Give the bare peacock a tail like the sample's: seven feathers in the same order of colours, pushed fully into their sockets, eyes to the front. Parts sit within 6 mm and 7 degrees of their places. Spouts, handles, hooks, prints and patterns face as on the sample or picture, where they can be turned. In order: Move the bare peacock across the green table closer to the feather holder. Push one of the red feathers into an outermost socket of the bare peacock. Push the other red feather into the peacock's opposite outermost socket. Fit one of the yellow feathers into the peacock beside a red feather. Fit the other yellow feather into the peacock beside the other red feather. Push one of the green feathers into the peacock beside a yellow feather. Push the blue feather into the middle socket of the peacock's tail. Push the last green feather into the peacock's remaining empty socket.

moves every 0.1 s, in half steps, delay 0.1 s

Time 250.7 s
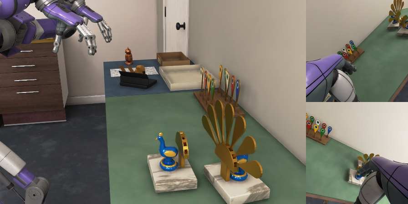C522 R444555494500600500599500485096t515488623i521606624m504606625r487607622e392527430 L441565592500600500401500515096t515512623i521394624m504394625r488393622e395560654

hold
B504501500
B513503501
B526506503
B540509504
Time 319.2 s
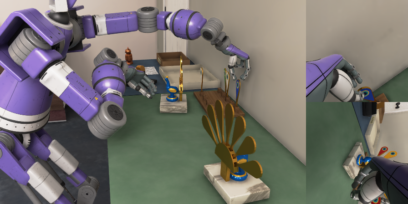C522 R498614555568564464534516593004t515537624i521556625m504556625r488557622e466608483 L588602567505600500401505489014t515468624i524438625m506439625r490459565e498549606

L500532500t500495500m500505500
L500528500t500495500i500505500m500505500
Lt500495500i500505500m500505500
L502506501t500495500i500505500m500505500
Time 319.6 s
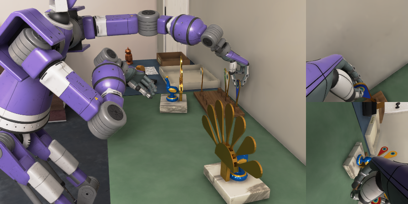C522 R498614555568564464534516593004t515537624i521556625m504556625r488557622e466608483 L588607566505600500401505489003t515462625i524444625m506445625r490459565e498552605

Lt500498500i500505500m500501500
Lt500497499i499501499m500501499
L500498500t501492497i499502499m500503498r500500499
L500482500t501488495i499503498m499506497r500500497e497482501
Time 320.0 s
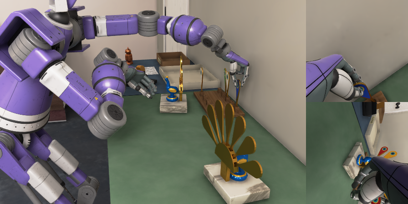C522 R498614555568564464534516593004t515537624i521556625m504556625r488557622e466608483 L588607567505600500401505489001t515462625i524445625m507445626r490459565e498552605

L500462500t501488495i499505498
L495446502i499506498m499507497r500500497
L489436504500502500500t501489496r500500497
L478424510500504500500m500506497
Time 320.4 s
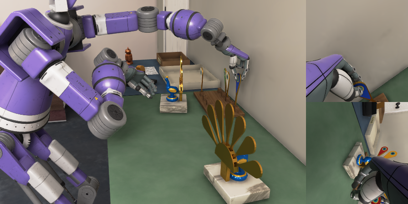C522 R498614555568564464534516593004t515537624i521556625m504556625r488557622e466608483 L587598567506600500401505489000t515461624i524446625m506446625r490459562e497546607

L461414518500506500500r500500497
Re501500498 L437418529500506500500e467450573
L416428537500508500500r500499497e456452590
L400446543501508503500
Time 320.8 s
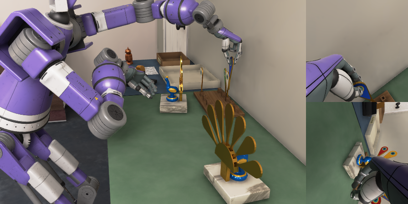C522 R498614555568564464534516593004t515537624i521556625m504556625r488557622e466608483 L576581572506600500400506494000t515461624i524446625m506446625r490459558e491536621

L392456546501508503500
L389462547499508502500r500499498
L389464547499508502500e429490586
L389464547501508503500e426492579
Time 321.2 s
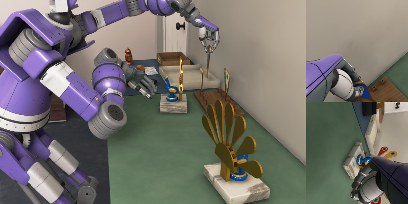C522 R498614555568564464534516593004t515537624i521556625m504556625r488557622e466608483 L554573581506600500400506500000t515461624i524446625m506446625r490458556e478534640

L389466547501510503500
L403486540500510504500
L426510533500508504500
L457528518
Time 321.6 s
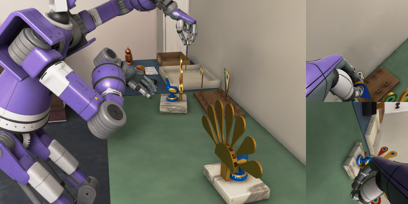C522 R498614555568564464534516593004t515537624i521556625m504556625r488557622e466608483 L534570590506600500400506506000t515461624i524446625m506446625r490458556e464536653

L484536506499502502500
L498528499
hold
hold
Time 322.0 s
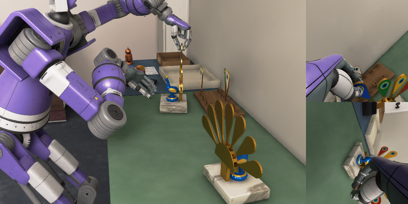C522 R498614555568564464534516593004t515537624i521556625m504556625r488557622e466608483 L532575590505600499400505507000t515461624i524446625m506446625r490458556e463539655

hold
L500506500500504496500
L498510499500508491500
L498514499
L498512499
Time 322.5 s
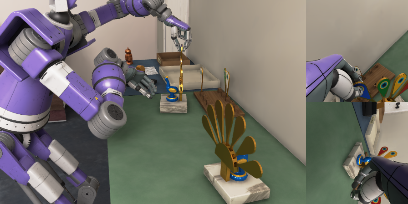C522 R498614555568564464534516593004t515537624i521556625m504556625r488557622e466608483 L532576590509600499401509510000t515461624i524446625m506446625r490458556e461540656

L500514500
L500512500
L500508500
hold
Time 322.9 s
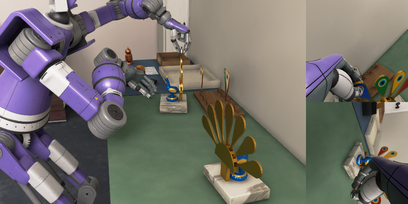C522 R498614555568564464534516593004t515537624i521556625m504556625r488557622e466608483 L532579590509600499401509510000t515461624i524446625m506446625r490458556e461541656

hold
L500506500t502483494i498508496m499508496
L500514500t503480493i497510496m499510495
L500522500t503480492r500499500
L500526500t503480492
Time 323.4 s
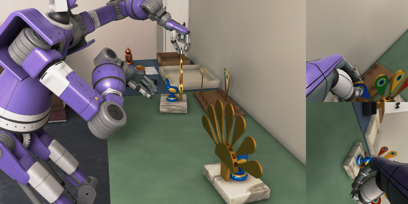C522 R498614555568564464534516593004t515537624i521556625m504556625r488557622e466608483 L532580590509600499401509510000t515460624i523446625m506446625r490458556e461542656

L499524502i498511496
L499520502e497500501
L500516500
L500514500
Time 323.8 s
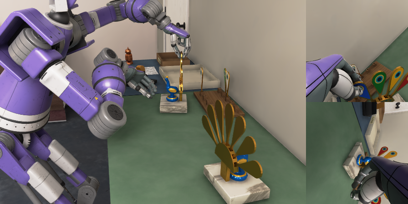C522 R498614555568564464534516593004t515537624i521556625m504556625r488557622e466608483 L532583590509600499401509510000t515460624i523446625m506446625r490457556e461542656

hold
hold
L499508502
L499504502
hold
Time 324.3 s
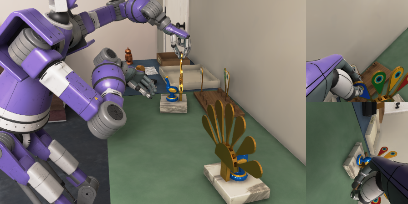C522 R498614555568564464534516593004t515537624i521556625m504556625r488557622e466608483 L532583590509600499401509510000t515460624i523446625m506446625r490457556e461542656

L500504500
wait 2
Lt501490497i499505498m499505498
L500506500t500499500i500501500m500501500
Lt500501500i500499500m500499500
L499500502t500501500i500498500m500498500
L499484502t500502500i500498500m500498500
L499464502t500502500i500497500m500497500
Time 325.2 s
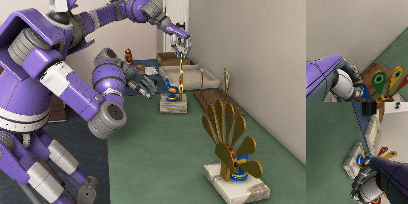C522 R498614555568564464534516593004t515537624i521556625m504556625r488557622e466608483 L532582590509600499401509510004t515463625i523444626m506444626r490457556e461542656

L505440502t500509500i500492500m500492500r500502504
L518430508500498500500i500492500m500491500r500503506
L551448518500494500500r500502507
L585478531502490501500i500497500r500501506e530482476
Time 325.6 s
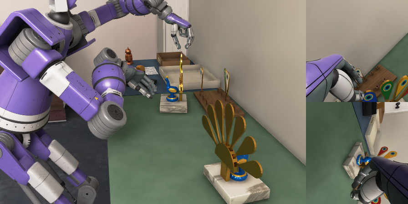C522 R498614555568564464534516593004t515537624i521556625m504556625r488557622e466608483 L537570592509600499401509508020t515471625i523436626m506436625r490459561e463538654

L602516537501488503500r500500504e540490470
L606540538502488501500r500500503e542500469
L603558539502488501500
L603562539500488500500
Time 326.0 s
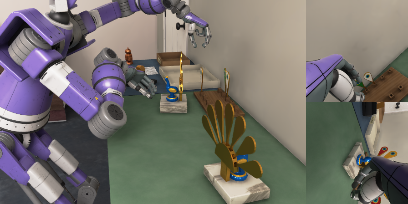C522 R498614555568564464534516593004t515537624i521556625m504556625r488557622e466608483 L557576600507600500400507500022t515471625i523435626m506435626r490459565e471538648

L601564538500488500500
L601564538500490500500
L592564534503490499500
L579562529503490499500e545526448
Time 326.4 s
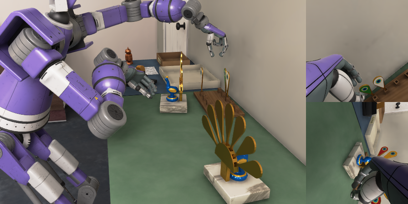C522 R498614555568564464534516593004t515537624i521556625m504556625r488557622e466608483 L577589607505600501400505493022t515472625i523435626m506435626r490459566e482543638

Re504496500 L549554517e530518463
L521544507501496498500
L504526502
hold
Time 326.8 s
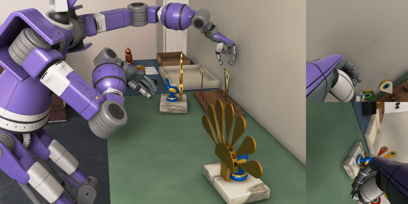C522 R498614555568564464534516593004t515537624i521556625m504556625r488557622e466608483 L583598610505600502401506489022t515472625i523435626m506435626r490459566e486546633

hold
hold
L497512501t500494500i500506500m500505500
L496524500499500497500
L497534501t500494500i500506500m500506500
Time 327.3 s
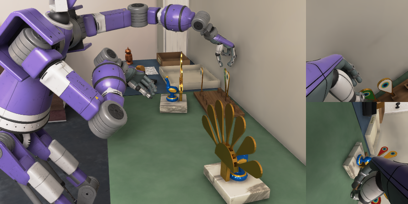C522 R498614555568564464534516593004t515537624i521556625m504556625r488557622e466608483 L583599609506600502401506490017t515469625i524437626m506437626r490459566e486547634

L499534502501500498500t500495500i500506500m500506500
L500532500t500495500i500506500m500506500
L501528498t500495500i500506500m500506500
L501516498t500495500i500506500m500506500
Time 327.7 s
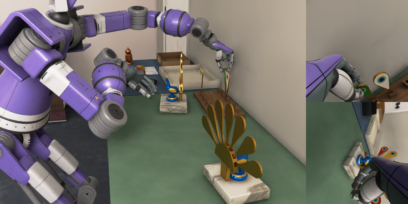C522 R498614555568564464534516593004t515537624i521556625m504556625r488557622e466608483 L583606610507600502401507490004t515463625i524445626m506444626r490459566e486550634

Lt500498499i500502499m500501499
L499504502t501493497i499503498m500502498r500500499
Lt501488495i499504497m499503497r500500497
L499500502t502487496i499505498m499504498
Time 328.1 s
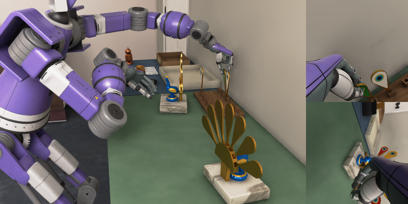C522 R498614555568564464534516593004t515537624i521556625m504556625r488557622e466608483 L583607609507600502401508490001t515462624i524446626m506446625r490459565e486550634

L500482500i499506498r500500497
L500460500t502489496m500505498r500500497
L498442499
L491430500497502501500r500500497e492468508
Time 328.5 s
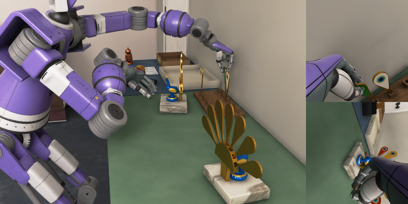C522 R498614555568564464534516593004t515537624i521556625m504556625r488557622e466608483 L583602610507600502401507489000t515461624i524446626m506445625r490459561e485548635

L478414499491504500500e482462521
L466400502485506500500r500499497e468466534
L442402503480508500500e450476552
L420412504478510501500e434484565
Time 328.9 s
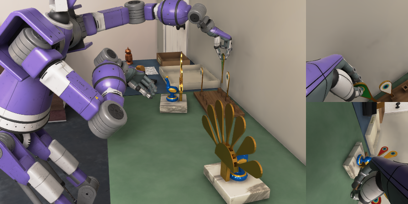C522 R498614555568564464534516593004t515537624i521556625m504556625r488557622e466607483 L578584609507600494401507492000t515461624i524446626m506445625r490459558e479541642

L395440504478510501500t501490497r500499498e419496573
L380464504478510501500e404510578
L371478504477510503500
L374482503477510503500
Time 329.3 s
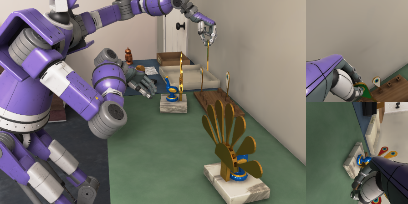C522 R498614555568564464534516593004t515537624i521556625m504556625r488557622e466608483 L556573610507597479400507498000t515461624i524447626m506446625r490458556e461543657

L385500502479510504500
L407514498479510504500
L444532493485508504500
L480540491492504503500
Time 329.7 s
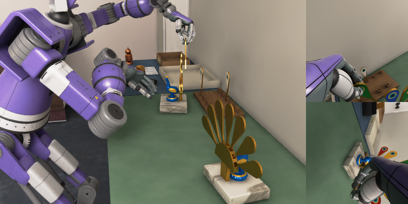C522 R498614555568564464534516593004t515537624i521556625m504556625r488557622e466608483 L535573609504593465400506503000t515461624i524447626m506445625r490458556e445549664

L497532492
L501512498497502501500
L500502500
hold
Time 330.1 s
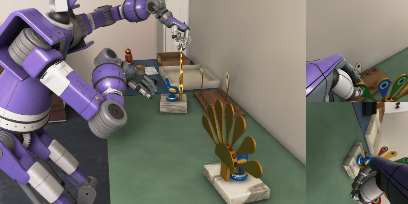C522 R498614555568564464534516593004t515537624i521556625m504556625r488557622e466608483 L533578608502593462400505505000t515461624i524447626m506445625r490458556e444550665

hold
L501502498502494501500
L499504497504490502500
L498508495
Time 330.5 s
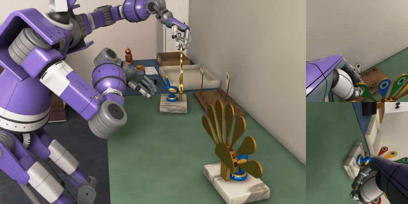C522 R498614555568564464534516593004t515537624i521556625m504556625r488557622e466608483 L533578608503593463400504503000t515461624i524447626m506445625r490458556e444550665

L500510496502498501500
L500514496
L500512496
L499508497
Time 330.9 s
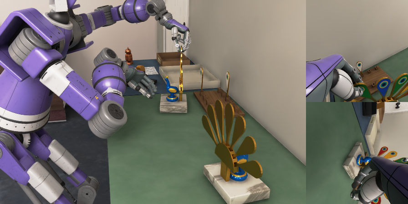C522 R498614555568564464534516593004t515537624i521556625m504556625r488557622e466608483 L533581607503593464400504501000t515461624i524447626m506445625r490458556e445550664

hold
hold
L499506497t503487496i498508497m499506497
L500512496t503481492i497511495m499509495
L500520491t503480492m499510495
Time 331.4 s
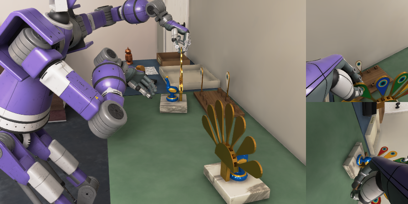C522 R498614555568564464534516593004t515537624i521556625m504556625r488557622e466608483 L533581606503593464400504501000t515461624i524447625m506446625r490458556e444550664

L499528488500500500500i497511495r500499500
L499526488
L499522493
L500516496
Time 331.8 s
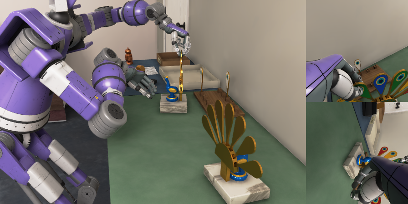C522 R498614555568564464534516593004t515537624i521556625m504556625r488557622e466608483 L533585605504593464400504501000t515460624i524447625m506446625r490457556e445551664

L500514496
L500512496
hold
L499508497
L498502499
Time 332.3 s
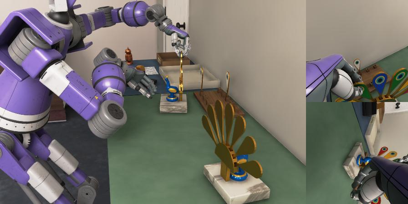C522 R498614555568564464534516593004t515537624i521556625m504556625r488557622e466608483 L533586605504593464400505501000t515460624i524447625m506446625r490457556e445551664

hold
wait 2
Rt500494500i500506500m500506500r500506500 Lt502490497i498506498m500505498
Rt500488500i500512500m500512500r500509499 L501506498t500501500i500501500m500501500
Rt500488500i500512500m500512500r500509499 L500504500i500499500m500499500
